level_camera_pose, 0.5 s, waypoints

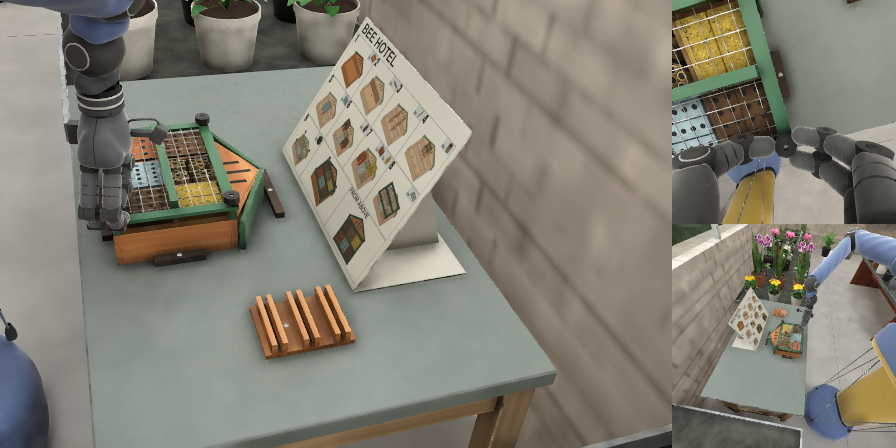R -280 665 882, 0 100 -1, -1 -1 -100, 16, tips 0 -21 158, 15 18 159, -15 17 160. Base. Camera 754, 4 60 80, 100 -7 0
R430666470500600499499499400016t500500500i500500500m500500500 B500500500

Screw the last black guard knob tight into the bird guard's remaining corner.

R430666470501600499418500442000t500516492i500487494m500487494
